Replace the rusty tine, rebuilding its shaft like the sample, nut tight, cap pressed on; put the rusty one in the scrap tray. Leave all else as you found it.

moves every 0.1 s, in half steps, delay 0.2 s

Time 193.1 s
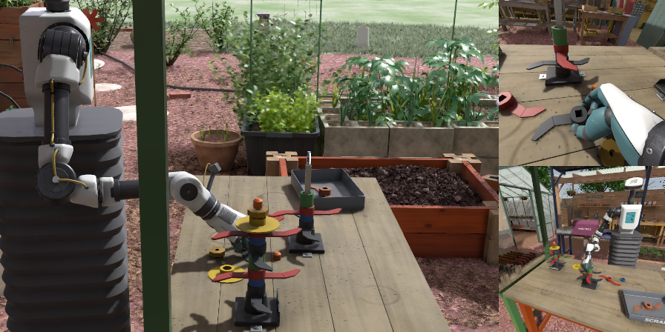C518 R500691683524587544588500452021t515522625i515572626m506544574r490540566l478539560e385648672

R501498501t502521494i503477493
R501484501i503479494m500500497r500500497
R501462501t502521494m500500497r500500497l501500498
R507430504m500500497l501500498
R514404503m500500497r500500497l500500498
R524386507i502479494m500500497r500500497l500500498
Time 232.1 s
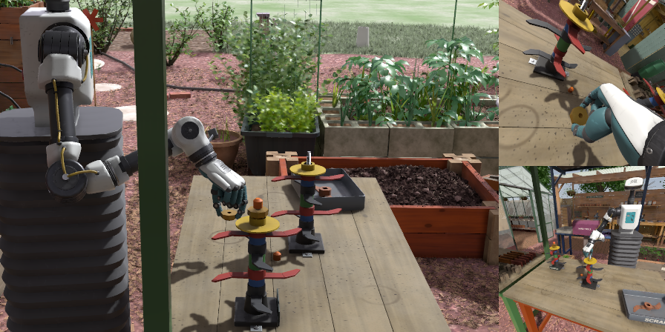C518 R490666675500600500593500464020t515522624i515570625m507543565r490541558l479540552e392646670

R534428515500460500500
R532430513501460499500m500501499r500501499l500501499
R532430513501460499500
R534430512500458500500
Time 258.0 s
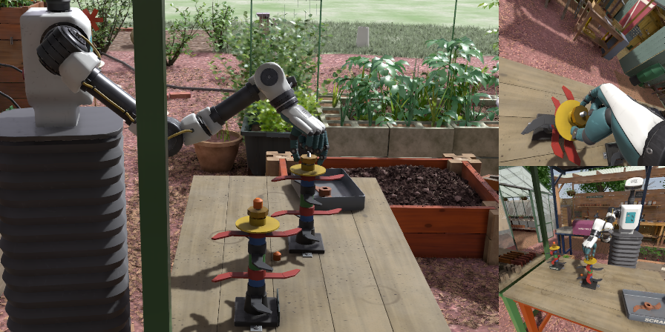C518 R538637690499600500594501467029t515516624i515577625m506543573r490540563l478539558e447628705

R497496503501384501500t500505500i499495500l500501501
R497496503503386500500
R497494500503400500500i500495500
R496494501503438500500t500499500i500494500
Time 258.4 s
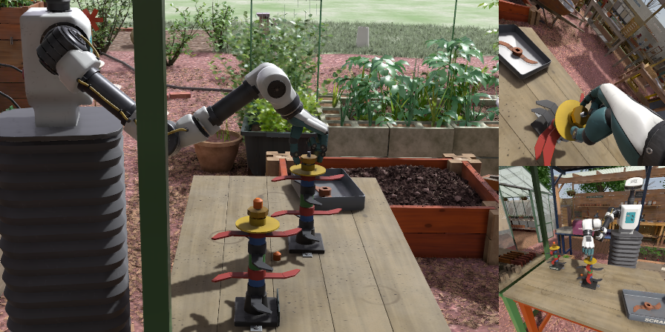C518 R538637690499600499591501542028t515517624i515576625m506544574r490541566l479539559e448623690

R497494503501472499500t500505500i501493499m500500499r500500499
R496496501500490500500t501513498i502486497m500500497r500500497l500500497
R494496500500510500500t502521495i503481494
R496496501500552500500i502482495m500500497r500500497l501500497
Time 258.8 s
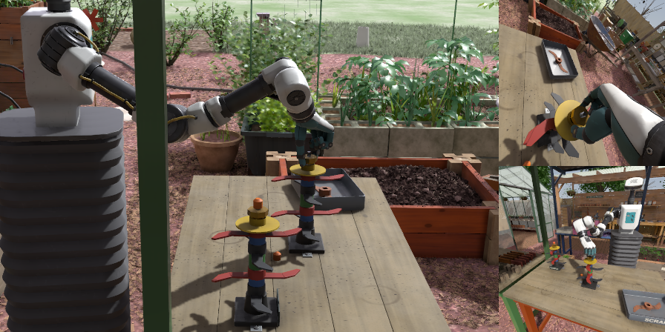C518 R538637690500600500561500579024t515519624i515572626m506544574r490541566l479539560e453613687

R496496501500590500500t502521495i502480494m500500497r500500497l501501498
R497494503500610500500t502519495m500500497l501501498
R497494503500616500500i503479495m500500497r500500497l500500498
R497494503500618500500m500500497r500500497l500500498
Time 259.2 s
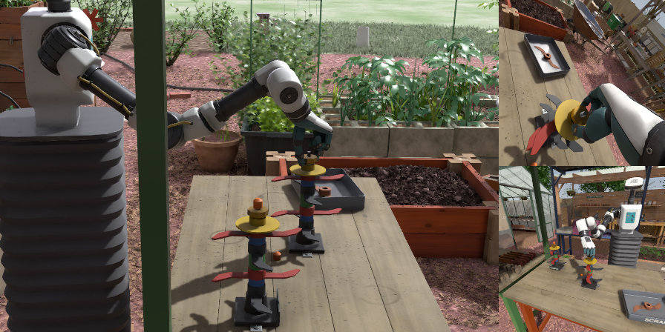C518 R538637690500600500581500559020t515522624i515571625m507544570r490541562l479540556e449620688

R497494503499618499500
R497496503499618499500m500500497r500501497l500501498
R497494503499616501500
R497496503499616501500
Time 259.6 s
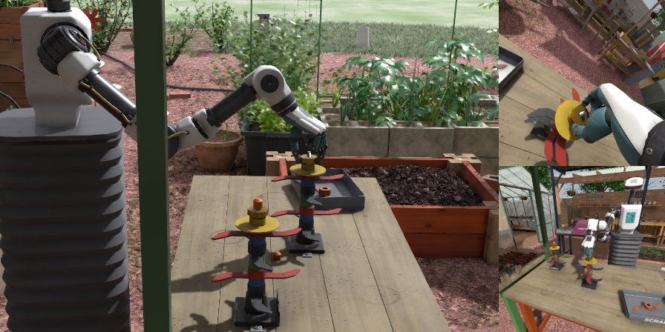C518 R538637690500600501599500485020t515522624i516571626m507544566r491541559l479540553e446628700

R497494503499614501500i502479494m500501498r499501499l500501499
R497494503499614501500
R497494503499604501500
R497494503497568500500
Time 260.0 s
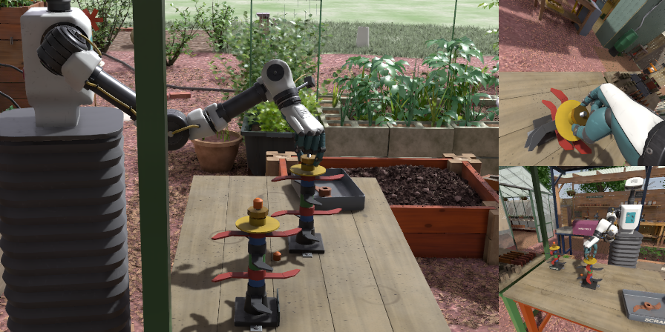C518 R538637690500600501560501420020t515522624i516571626m507544564r490542557l479541552e451623715

hold
hold
R496494501500500500500
R497494503
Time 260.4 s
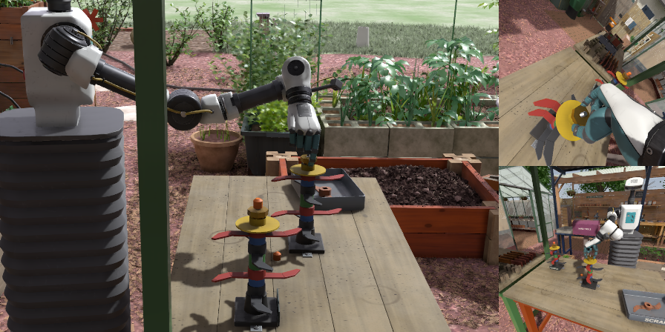C518 R538637690500600500515500401021t515522624i515571626m507545563r490542557l478542551e457613719

hold
hold
R497494503500502500500t501510498i501489498
R497494503500504500500t500499500i500499500
R497494503500502500500t500498500i500502500
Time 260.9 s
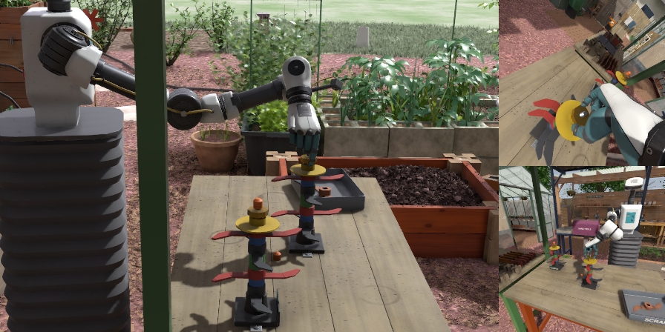C518 R538637690500600500515500401021t515522624i515571626m507545563r490542557l478542551e457612719

R497494503500492500500t500496500i500504500
R497496503500458500500t500495500i500506500m500499503r500500502l500499501
R497498500500422500500m500499506r500500504l500498504
R496498499500400500500t500498500r500499503l500499503
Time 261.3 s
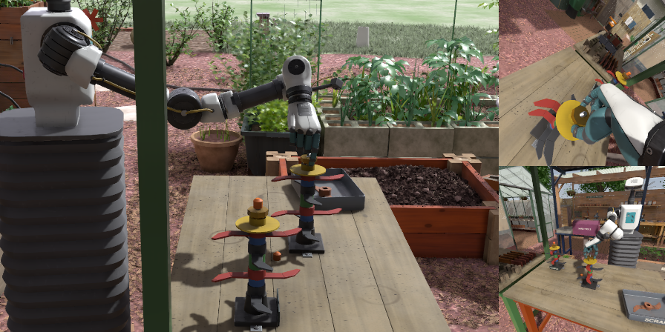C518 R538636690500600500518500402026t515519624i515575626m507545563r490542557l478542551e457612720

R496496499500392497500i500500499m500500506r500498506l501498503
R496496501500386497500m500500506r500499505l501498503
R497498503500386500500i500499500r500499505
R497496503500384500500r500500502
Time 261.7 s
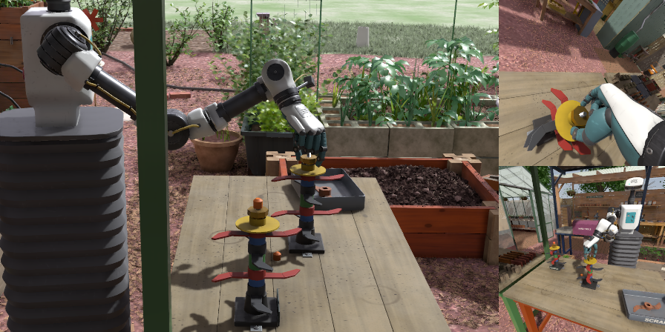C518 R538637690500600500575500434030t515516624i515578625m507544570r490540562l478539555e450625713

R497496503500386500500r500500501l500500501
R497496503500384500500r500500501
R497496503503384500500t500503501i500496500l500501502
R499496501503386500500t500505501i500494500
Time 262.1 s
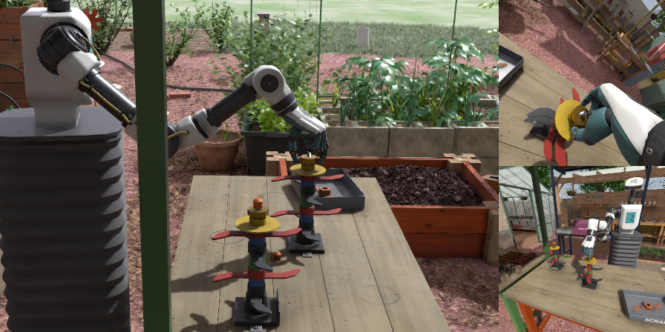C518 R538637690500600499600501505030t515516624i515578626m507544574r490540565l479538558e446628698

R497496500503388500500i500494500
R497494503503418500500t500505500i500494500
R497494503501458499500t500503499i500496499
R496494501500484500500t501510498i502489498m500500499r500500498l501500499
